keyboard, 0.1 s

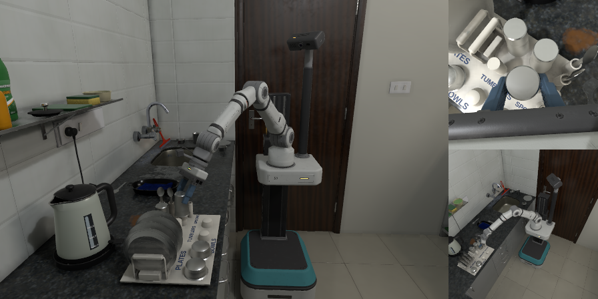R -162 454 918, -44 84 -33, -59 0 81, 47. Base. Camera 1419, 0 29 96, 100 2 0

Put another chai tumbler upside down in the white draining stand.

> f11 x3
